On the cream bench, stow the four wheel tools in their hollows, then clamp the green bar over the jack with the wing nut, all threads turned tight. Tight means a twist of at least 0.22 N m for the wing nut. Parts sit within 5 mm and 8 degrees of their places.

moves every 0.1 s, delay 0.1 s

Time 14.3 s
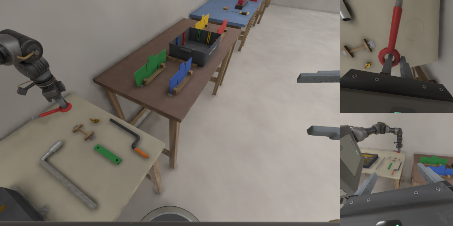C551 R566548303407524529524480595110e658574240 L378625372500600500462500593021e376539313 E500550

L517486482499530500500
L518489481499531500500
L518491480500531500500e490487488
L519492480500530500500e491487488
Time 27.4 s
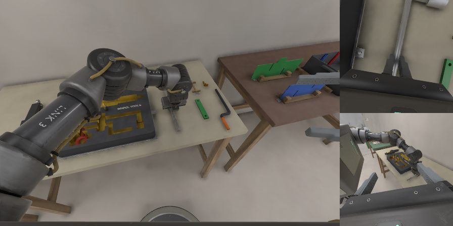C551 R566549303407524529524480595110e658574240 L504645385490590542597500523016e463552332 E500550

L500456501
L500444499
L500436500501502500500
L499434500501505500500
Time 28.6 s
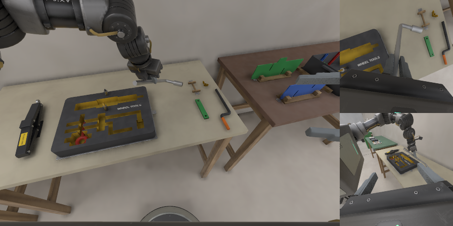C551 R566549303407524529524480595110e658574239 L479593377519591537590499456016e408515325 E500550

L448492482501528500500
L448494482502528499500
L447498481502529499500e447506468
L447500482501529499500e455506469
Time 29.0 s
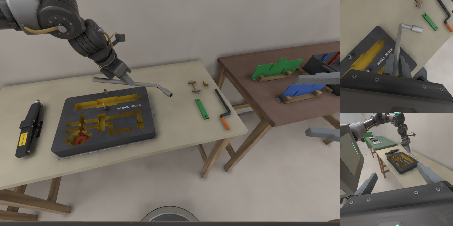C551 R566549303407524529524480595110e658574239 L458591370533591525563498423016e384518313 E500550

L450504482501527499500e463507472
L455508484501524499500e471508477
L462512487501517499500e478509482
L472515491501510499500
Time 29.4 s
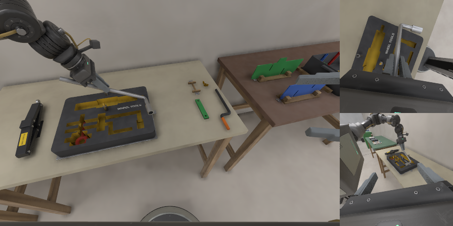C551 R566549303407524529524480595110e658574240 L437594362540591510529498404016e372520305 E500550

L484516494501505499500
L494513497
L500508499
L501503500
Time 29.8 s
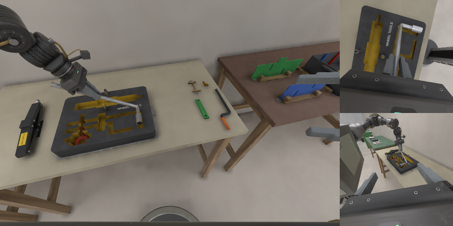C551 R566549303407524529524480595110e658574239 L431601361540591509523499403016e369524303 E500550

L501500500500500498500
hold
L500498499500500498500
hold
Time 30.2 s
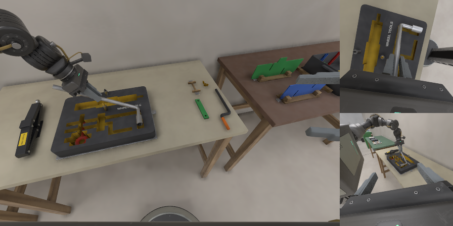C551 R566549303407524529524480595110e658574239 L431602361540591509523499403016e369524303 E500550

hold
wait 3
L500497498
hold
hold
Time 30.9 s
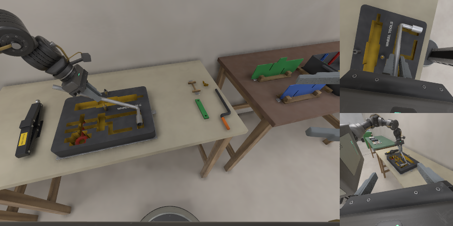C551 R566549303407524529524480595110e658574239 L431602360541591508523499403016e369524303 E500550

hold
L500504499500499498500
L499510498499499498500
L499514497
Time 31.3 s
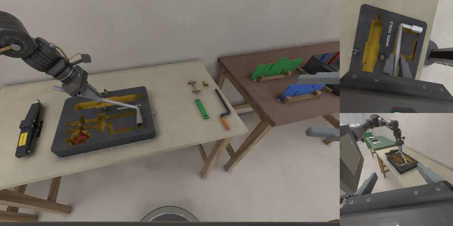C551 R566549303407524529524480595110e658574240 L431604360541591509524498403016e368526303 E500550

L499515498500500498500
L495522498
L490529496
L488529496
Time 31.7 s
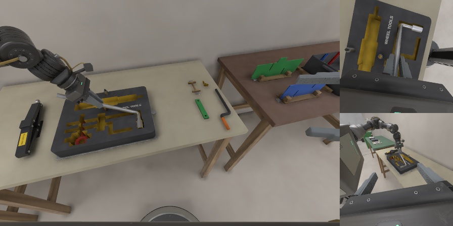C551 R566549303407524529524480595110e657574240 L429613360543590509524499403016e366532303 E500550

L488526496
L491522497
L493520498e502506503
L495519498
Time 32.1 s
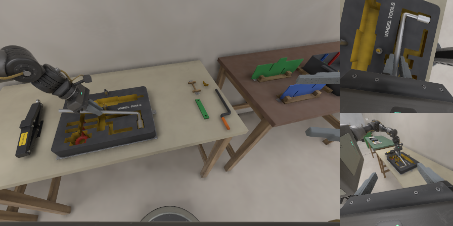C551 R566549303407524529524480595110e658574240 L425624359543590509524498403016e365537302 E500550

L497518498
L497517498
L498515499
L498513500
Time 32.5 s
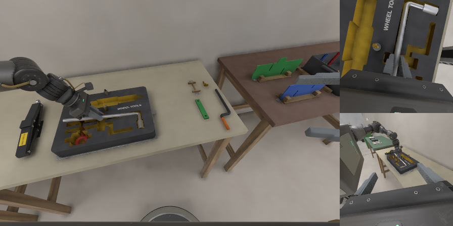C551 R566549303407524529524480595110e658575240 L424631358544590509524498403016e365541303 E500550

L499511500
L500507500
L500505499
hold
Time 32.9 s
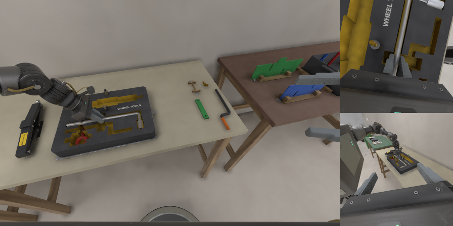C551 R566549303407524529524480595110e658574240 L423635358543590509524498403016e365543303 E500550

hold
L500500500
hold
L500498500500500499500
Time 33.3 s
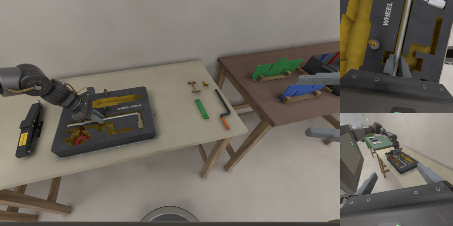C551 R566549303407524529524480595110e658574240 L423636358543590509524498403016e365543304 E500550

hold
hold
hold
hold
R501509508500500500460 L501499499500500500514
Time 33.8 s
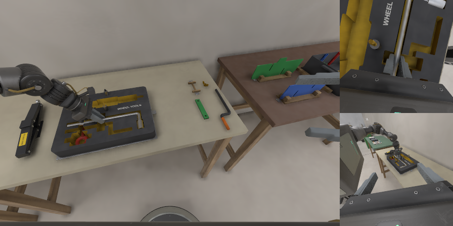C551 R566549303407524529524480595110e658574239 L423636358543590509524498403016e365543304 E500550

R502520519500500500460
R503531531500500500460
R503538537499500500460
R503537537499500500460 L499500500500500501500
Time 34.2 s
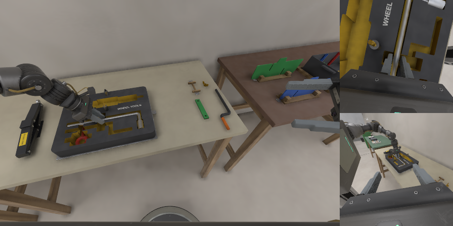C551 R567559313407524528523480595073e659571242 L424635358543590509524498403030e365543304 E500550

R503532532500500500462e507461510
R503529530499501500500e508434515 L500500500500500501500
R504529529494503501500e502414526 L500495499499500501500
R504529530489505501500e492420542 L500489500
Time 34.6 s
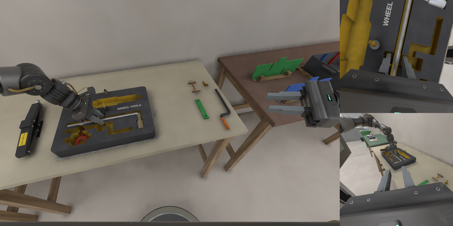C551 R568572326407524528524482595028e661545249 L423635358542590509524498403030e365542304 E500550

R502530530486506502500e485443551 L500485500
R502534534482508501500e482467554 L499476500500494501500
R504542541477512498500 L497462500501484503500
R506547545475515494500 L493452496503476507500
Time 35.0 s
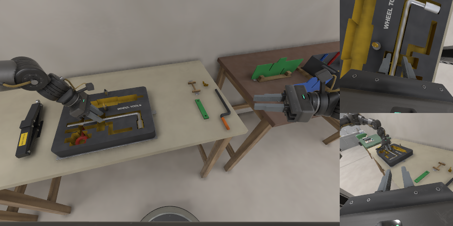C551 R570586340409530530533505594028e654528270 L423627358540591511530498405030e364537300 E500550

R507550547474518489500 L488450490505472512500
R507549545474521485500 L484455487506472515500
R507546542475522482500 L482463486505475517500e511464500
R508545540477523479500 L483469487504479517500
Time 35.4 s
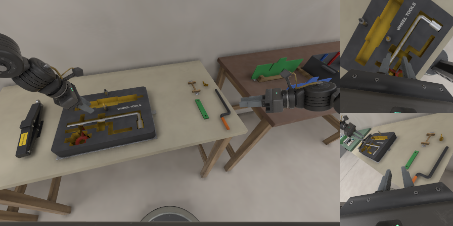C551 R573608359426556536559530575028e641524293 L418607354516594530563513424030e362524296 E500550

R509542537481524477500 L486475490505485515500
R510539533484525476500e450490545 L489481493504491511500
R510534529488524475500e455501539 L493485494502496505500
R509527523492521477500e462508532 L496489495
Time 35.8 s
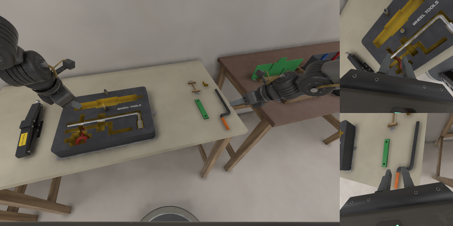C551 R577625374461585536588523542028e622521312 L412597350492593537573530439030e367515297 E500550

R506515513496513486500e476507519 L498493497
R503504504499505494500 L499497498
hold
hold
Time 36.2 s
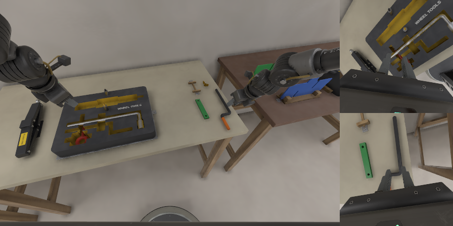C551 R579631379482592536596508527028e616522317 L412594349492593537573531439030e367514295 E500550

hold
hold
hold
hold
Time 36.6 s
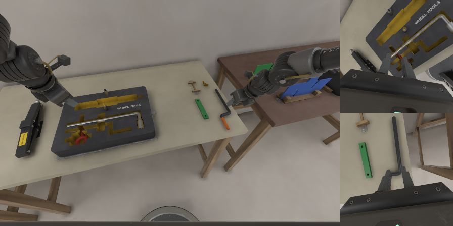C551 R579631379482592536596508527028e615522317 L412594349492593537573531439030e367514295 E500550

L500500501
hold
hold
hold
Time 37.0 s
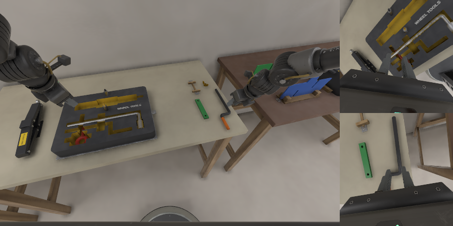C551 R579631379482592536596508527028e615522317 L412594349492593537573531439030e367514296 E500550

R501499500
R504497500501501500500
R510493501501503500500
R516488502502505500500
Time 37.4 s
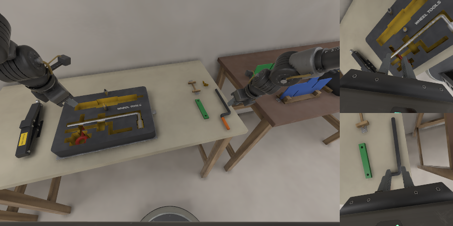C551 R581629379483591537596508525028e617521316 L412594349492593537573531439030e367514296 E500550

R522482502502507500500
R528478501503510500500
R534473500504512500500
R539470498504513500500
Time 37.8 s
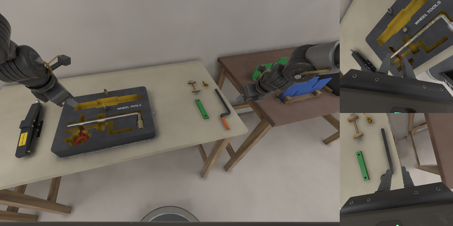C551 R592620379488590543599507512028e623516309 L412594349492593537573530439030e367514295 E500550

R543467496505514501500
R544466492505516502500
R545466488505518503500
R544466485506519504500e526487459
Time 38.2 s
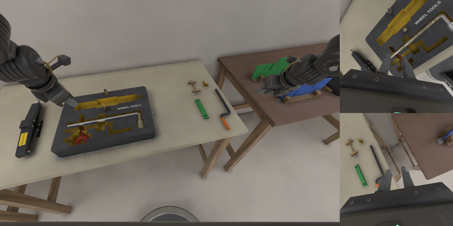C551 R611606376497586551599510490028e634510294 L412594349492593537573530439030e367514296 E500550

R543467482507519506500e527491455
R539470478507519508500
R534475476506519509500
R530479475506519510500
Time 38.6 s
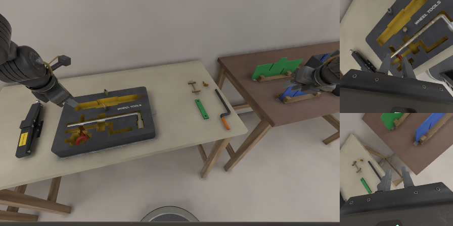C551 R627594367503580559591523465028e645509274 L412594349492593537573530439030e367514296 E500550

R525484475507517511500
R524491475506513508500
R527500474503509503500
R530508474499504498500e513523470
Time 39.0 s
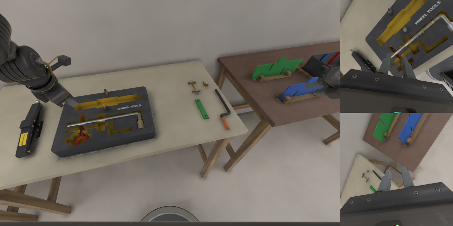C551 R638590356507576565579536450028e655519256 L412594349492593537573530439030e367514296 E500550

R529515475497500495500e511524474
R524520476496498493500e510528478
R516524479495496493500e508531486
R509526482494494494500e507532489
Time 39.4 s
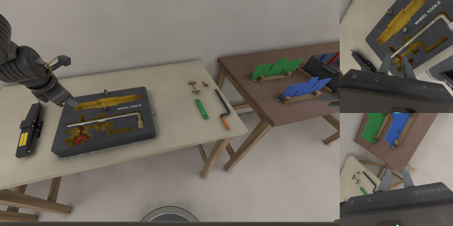C551 R648597346511578561583527451028e659531246 L412594349492593537573530439030e367514296 E500550

R502525487494492495500e505532495
R495524491495490495500e504533499
R490524494495489495500e502530504
R486521499495488495500
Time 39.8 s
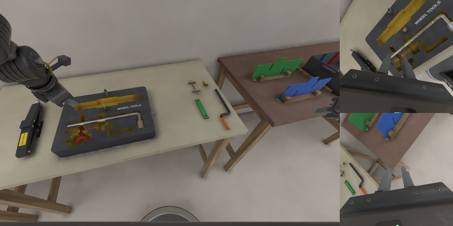C551 R646608342508582557590518461028e661544245 L411595349492593537573531439030e366515296 E500550

R483520500495488496500
R482515503496488496500e499522512 Le500500500
R482513505497487495500e498517514
R482509507498487495500e497514516
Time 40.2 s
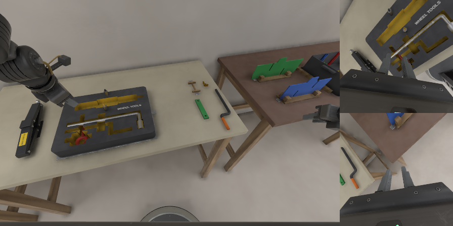C551 R639615343504585553597510478028e660554251 L411594349492593537573531439030e366514296 E500550

R482508505498489496500e497513514
R484505506498490496500e497512514
R487504505498491496500e497509513
R489503504499492497500e497504511
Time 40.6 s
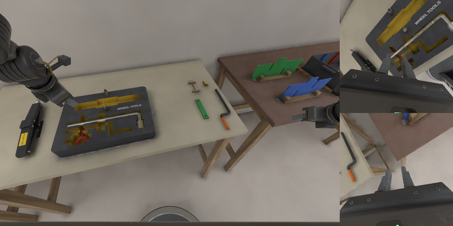C551 R633618346501586551600503493028e659559257 L412595349492593537573531439030e367515296 E500550

R491502504499494498500
R494501503499496498500
R497500501
hold
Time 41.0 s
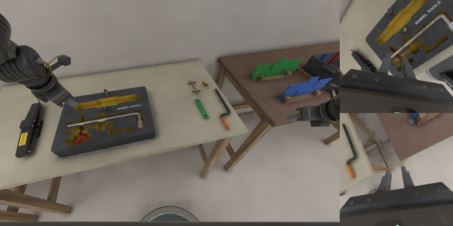C551 R630618347500587550600500499028e658560259 L412594349492593537573531439030e367514296 E500550

R499500500
hold
hold
R491502506500498500500
R480506513499497501500
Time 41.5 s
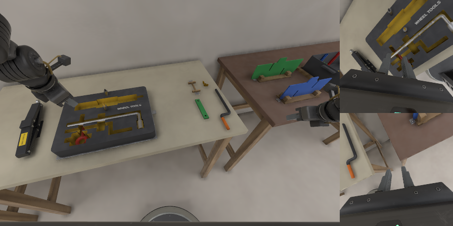C551 R628618348500587550600500500028e658561261 L412594349492593537573531439030e367514296 E500550

R468510522497496501500e487515537
R459512528496495500500e482508548
R453511532496494500500e477501554
R450511533496494500500e474496554
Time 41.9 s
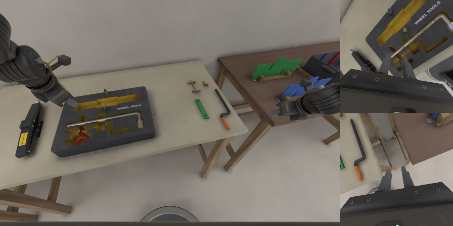C551 R612623359496589545600501507028e651565279 L412594349492593537573531439030e366514296 E500550

R448512533496494500500e469492555
R449513533496495499500e465489554
R453514532496495498500e463493549
R457515531497495498500e462502542
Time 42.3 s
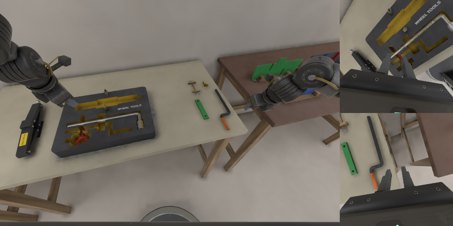C551 R591629373493592539599501515028e637562302 L412595349492593537573531439030e367515296 E500550

R466517525497496499500e467508531
R476517519498497499500e474508522
R486515513
R492512509
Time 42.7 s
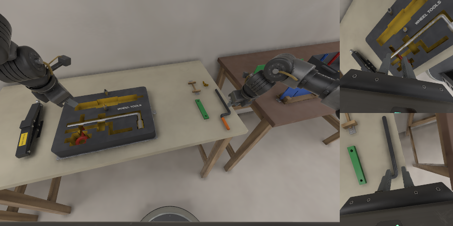C551 R580636382493593536598500519028e625565313 L412594349492593537573531439030e367514296 E500550

R497508504
R499504502
R500502501
hold
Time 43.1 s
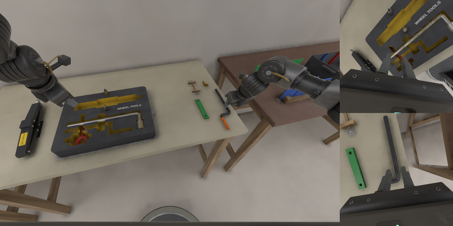C551 R579638384493593536598500519028e624566313 L412594349492593537573531439030e367514296 E500550

hold
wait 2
R499507503
R499514505
R499516506
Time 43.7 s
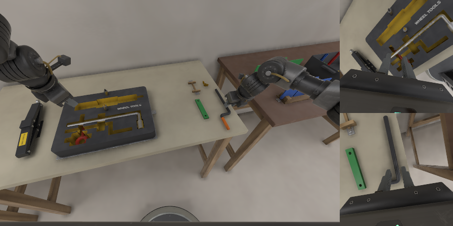C551 R579640384493593536598500520028e623568314 L412594349492593537573531439030e367514296 E500550

R499513505500500501500
R499508503
R500504501
R500501501
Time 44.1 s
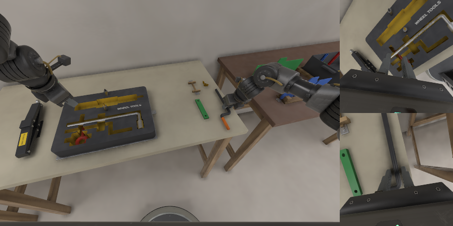C551 R579645386492593536598501519028e621570314 L412594349492593537573531439030e367514296 E500550

hold
hold
R500500500
R500500500500500500472
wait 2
